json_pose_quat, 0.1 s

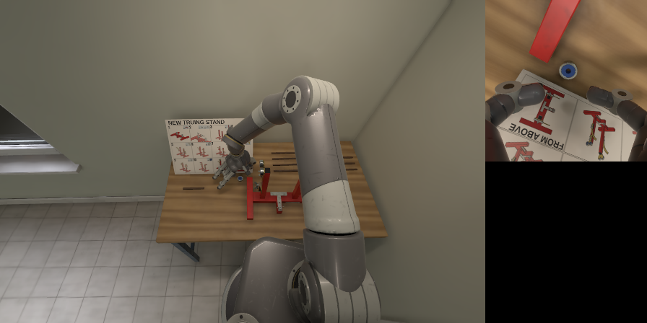R 528 300 70, 4 -5 -100, -62 78 -6, 47, tips 0 -36 158, 30 124 157, 0 34 160, -30 124 157. Base. Camera 10 172 981, 54 12 -83, 22 -98 0
{"arm": {"position": [0.528, 0.300, 0.070], "rotation": [0.009, -0.332, 0.943, -0.031], "gripper": 0.047, "thumb": [0.000, -0.036, 0.158], "index": [0.030, 0.124, 0.157], "middle": [0.000, 0.034, 0.160], "ring": [-0.030, 0.124, 0.157]}, "base": [0.000, 0.000, 0.000]}

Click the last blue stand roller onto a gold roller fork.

{"arm": {"position": [0.529, 0.299, 0.058], "rotation": [0.001, -0.370, 0.929, -0.002]}}
